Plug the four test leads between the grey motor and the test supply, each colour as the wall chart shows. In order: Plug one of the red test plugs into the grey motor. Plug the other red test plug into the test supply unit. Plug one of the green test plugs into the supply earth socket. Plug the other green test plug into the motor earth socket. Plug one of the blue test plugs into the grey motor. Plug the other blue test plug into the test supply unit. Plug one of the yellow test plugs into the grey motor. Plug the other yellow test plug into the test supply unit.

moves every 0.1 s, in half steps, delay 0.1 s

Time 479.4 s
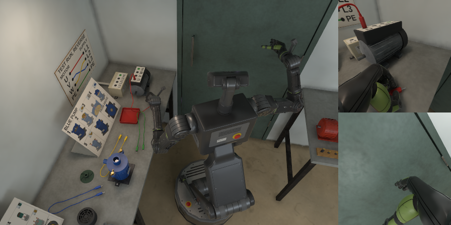C553 R637742559427517567569519570096t515488623i521606624m504606625r487607622l472604602e676800492 L466852553531587539575503434004t517471606i519446607m506456574r490460566l479461560e476838446

L499474497t500496500m500500501l500501500
L498490499t500498501r500500501l500500501
Lt500496501l500499500
Lt500496501
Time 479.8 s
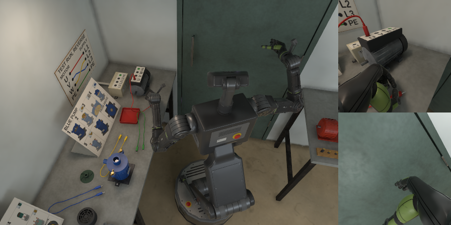C553 R637742560427517567569519570096t515488623i521606624m504606625r487607622l472604602e676800492 L466848553531587539575502434000t518464606i519449608m507457574r490460566l478461560e475838447

L500502496t500503500i499491500
L504520486498508499500t500509500i499486500
L507534481498516499500i499488500
L502524486501512498500
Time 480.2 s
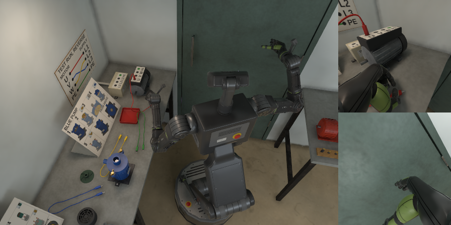C553 R637742560427517567569519570096t515488623i521606624m504606625r487607622l472604602e676800492 L467851551533587537572502431006t518468606i518438608m507456575r490460566l478461560e474838444

L499508493
L499500497500502500500
hold
hold
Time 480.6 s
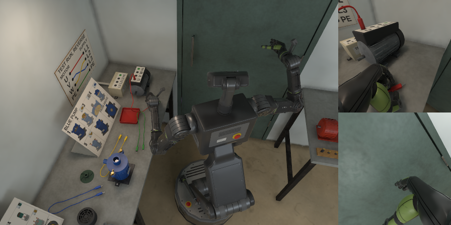C553 R637742559427517567569519570096t515488623i521606624m504606625r487607622l472604602e676800492 L467853549535587535569501428010t518471607i518435608m507456575r490460566l478461560e474838442

L500498500
L498500504500498500500
L499502506500496500500
L500504509501496498500
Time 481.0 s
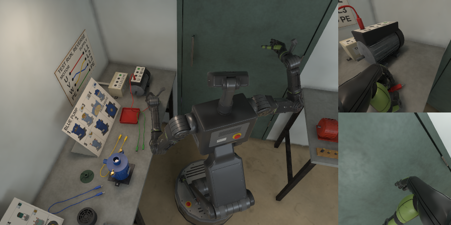C553 R637742559427517567569519570096t515488623i521606624m504606625r487607622l472604602e676800492 L467854550535587536570501429010t518471607i518435608m507456575r490460566l478461560e474838443

L500504509500496500500
L497504505502496501500
L497506503
L498508499500498500500
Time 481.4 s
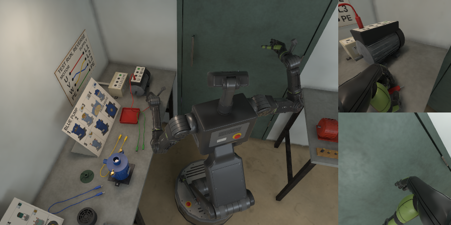C553 R637742560427517567569519570096t515488623i521606624m504606625r487607622l472604602e676800492 L467855552534587537572502430010t518471607i518435608m507456575r490460566l478461560e476838444

L499508497
L499508497
L498508499
L498508499
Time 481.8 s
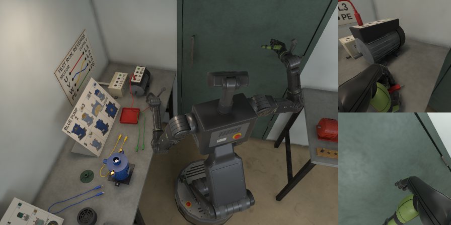C553 R637742559427517567569519570096t515488623i521606624m504606625r487607622l472604602e676800492 L467857552533587537572502431010t518471607i518435608m507456575r490460566l478461560e477839444

L499508497
L499508497
L499510497
L498498499
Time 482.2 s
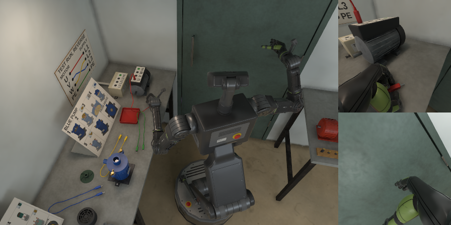C553 R637742559427517567569519570096t515488623i521606624m504606625r487607622l472604602e676800492 L467859552533587537572502431010t518471606i518435608m507456574r490460566l478461560e477839443

L500496500
hold
hold
hold
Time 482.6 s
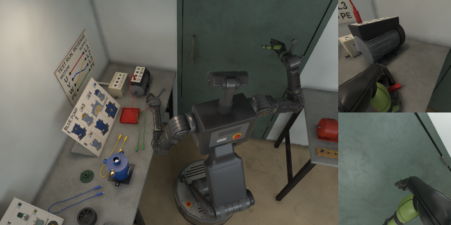C553 R637742559427517567569519570096t515488623i521606624m504606625r487607622l472604602e676800492 L467858552533587537572502431010t518471607i518435608m507456575r490460566l478461560e477839444

hold
L499502497t499495500i500505500
L499504497
Lt500496500i501506500
Lt500498500i501506500
Li501506500
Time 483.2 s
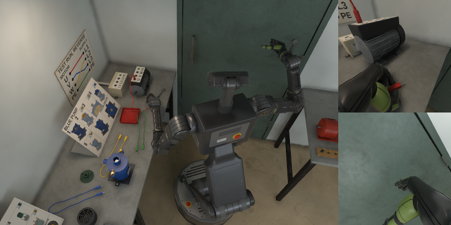C553 R637742559427517567569519570096t515488623i521606624m504606625r487607622l472604602e676800492 L468858552533587537572502431003t518467606i518441608m507456575r490460566l478461560e477839443

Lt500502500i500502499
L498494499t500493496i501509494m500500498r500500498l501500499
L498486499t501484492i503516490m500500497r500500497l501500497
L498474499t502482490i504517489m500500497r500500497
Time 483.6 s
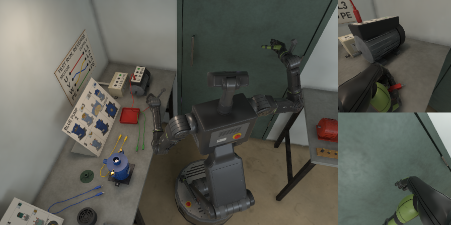C553 R637742560427517567569519570096t515488623i521606624m504606625r487607622l472604602e676800492 L468858552533587537572502431002t518467606i518444608m507456573r490460565l479461559e477839444

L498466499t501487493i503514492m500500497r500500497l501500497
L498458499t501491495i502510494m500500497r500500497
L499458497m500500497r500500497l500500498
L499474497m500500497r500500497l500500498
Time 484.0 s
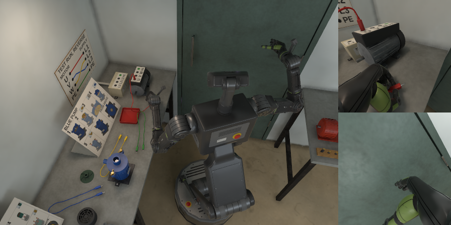C553 R637742560427517567569519570096t515488623i521606624m504606625r487607622l472604602e676800492 L467850552533587537572502431001t518466606i518444609m507456569r490460561l479461555e475838446

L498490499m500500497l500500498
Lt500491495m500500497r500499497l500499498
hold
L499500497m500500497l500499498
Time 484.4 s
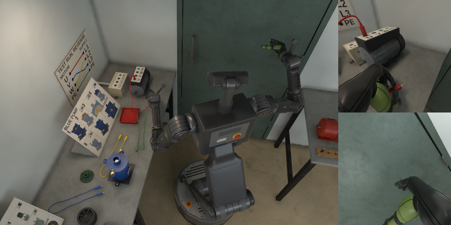C553 R637742560427517567569519570096t515488623i521606624m504606625r487607622l472604602e676800492 L467848552533587537572502431001t518466606i518444609m507456566r490459558l479460553e475838447

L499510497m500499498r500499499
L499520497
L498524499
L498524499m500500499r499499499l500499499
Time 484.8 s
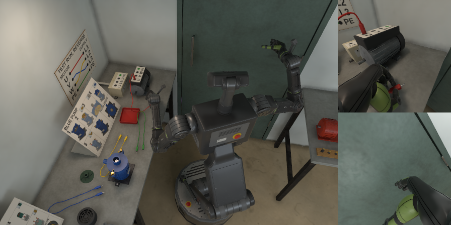C553 R637742560427517567569519570096t515488623i521606624m504606625r487607622l472604602e676800492 L467851552533587537572502431002t518466606i518444609m507455563r490458557l478459551e476838445

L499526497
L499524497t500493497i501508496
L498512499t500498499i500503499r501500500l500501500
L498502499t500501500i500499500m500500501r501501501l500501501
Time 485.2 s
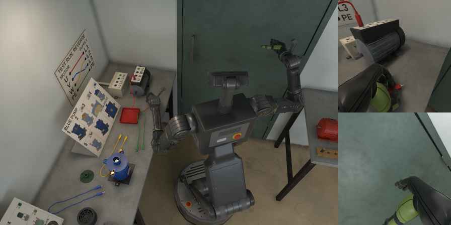C553 R637742559427517567569519570096t515488623i521606624m504606625r487607622l472604602e676800492 L467856552533587537572502431002t518466607i518444609m507455563r490458556l478458551e477839444

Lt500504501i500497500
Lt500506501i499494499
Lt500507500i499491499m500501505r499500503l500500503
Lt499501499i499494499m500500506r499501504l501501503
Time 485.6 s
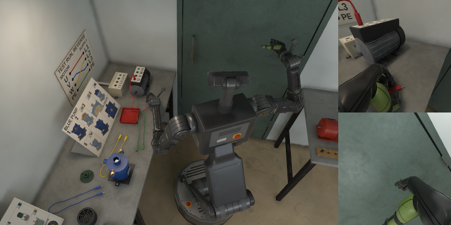C553 R637742559427517567569519570096t515488623i521606624m504606625r487607622l472604602e676800492 L467857552533587537572502431009t518471607i518439608m507455564r491459557l478459552e477839444

Lm500500506l501502504
Lm499500506r500501505l501501505
hold
Lr500500504
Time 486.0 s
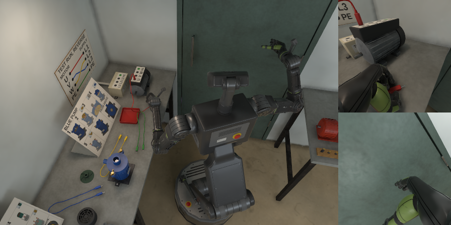C553 R637742559427517567569519570096t515488623i521606624m504606625r487607622l472604602e676800492 L467857552533587537572502431011t517471606i517435608m506456572r490460563l479461557e477839444

Lm500500502l500500502
hold
hold
L501500498500502500500
L503502499500508500500
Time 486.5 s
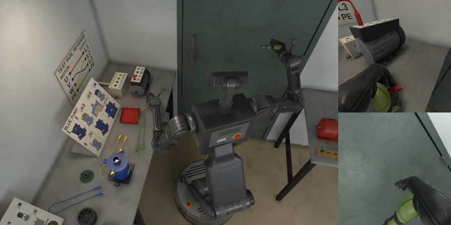C553 R637742560427517567569519570096t515488623i521606624m504606625r487607622l472604602e676800492 L468857552534587537572502430011t517471606i517434608m506457574r490460566l478461560e477839444

L503504499500508500500
L498504499
L498504499
L499502497
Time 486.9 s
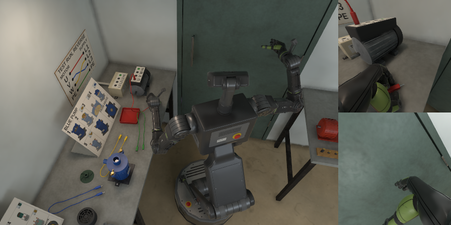C553 R637742559427517567569519570096t515488623i521606624m504606625r487607622l472604602e676800492 L468858552535587536569502428010t517471606i517434608m506457574r490460566l478461560e476838444

L499502497
L499504497
L498506499
L498508499
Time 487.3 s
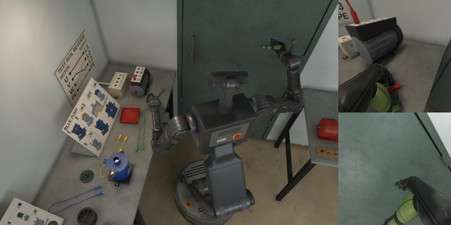C553 R637742559427517567569519570096t515488623i521606624m504606625r487607622l472604602e676800492 L468858552535587536569502428011t517471606i517434608m506457574r490460566l478461560e476839443

L498500499
L498498499
hold
hold
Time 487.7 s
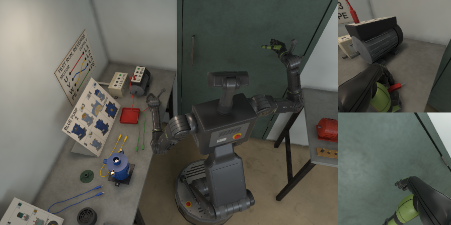C553 R637742559427517567569519570096t515488623i521606624m504606625r487607622l472604602e676800492 L468858552535587535569502428010t517471606i517434608m506457574r490460566l478461560e476839443

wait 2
L501502498496500494500
L501504498493500492500t500495500i501505500
L498504499494500495500
hold
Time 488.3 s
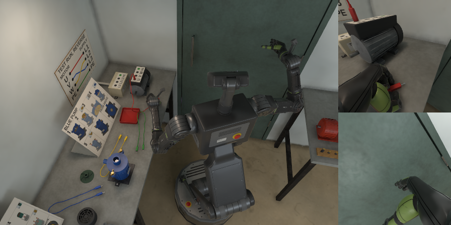C553 R637742559427517567569519570096t515488623i521606624m504606625r487607622l472604602e676800492 L468859552538587533569497428007t517469606i518437607m506457574r490460566l478461560e475838445

Li500504501
Li500504501
Lt500498500i500504501
Lt500502500i500501500
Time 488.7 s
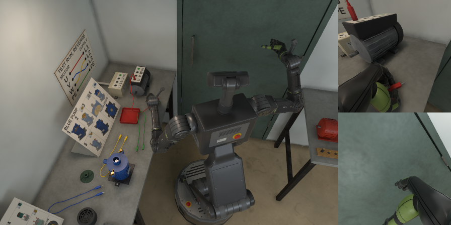C553 R637742559427517567569519570096t515488623i521606624m504606625r487607622l472604602e676800492 L468859552538587533569497428003t517466606i519441608m506456574r490460566l478461560e475838445

Lt501494496i501507496m500500498r500500499l501500499
Lt502486492i503513492m500500497r500500497l501500497
Lt503480488i504518488m500500497
Lm500500497r500500497l501500497
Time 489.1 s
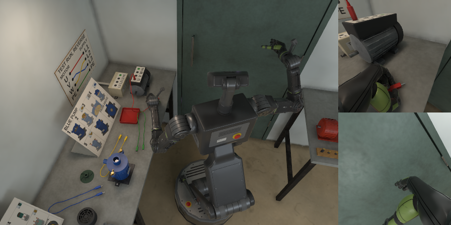C553 R637742559427517567569519570096t515488623i521606624m504606625r487607622l472604602e676800492 L468859552538587532569496428001t518465606i518442607m506456572r490460564l479461558e475838445

Lm500500497r500500497l501500497
Lm500500497
Lt502481488m500500497r500500497l500500498
hold
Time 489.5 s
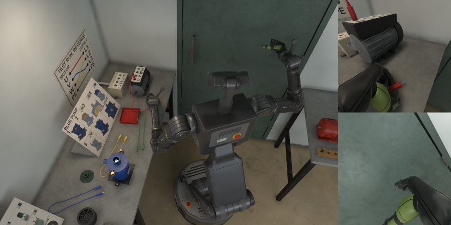C553 R637742559427517567569519570096t515488623i521606624m504606625r487607622l472604602e676800492 L468859552538587532569497428001t518465606i518442607m506456567r490460560l479461554e475838445

Lm500500497r500499497l500500498
hold
Lm500500497r500499498l500499498
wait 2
L499500497m500499499r500499499l500499499
L499494497
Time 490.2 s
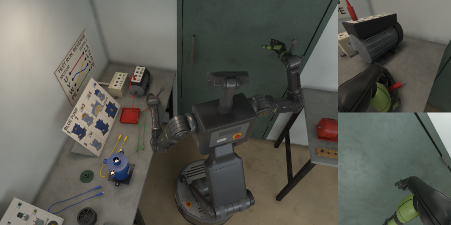C553 R637742559427517567569519570096t515488623i521606624m504606625r487607622l472604602e676800492 L468859552538587532569496428001t518465606i518442607m506456563r490459557l479460552e475838445

L499480497
L499466497t501485491i503515491m500499499r499499499l500499500
L498458499t500489494i502512494l500499499
L498458499t500492495i501509495r499499499
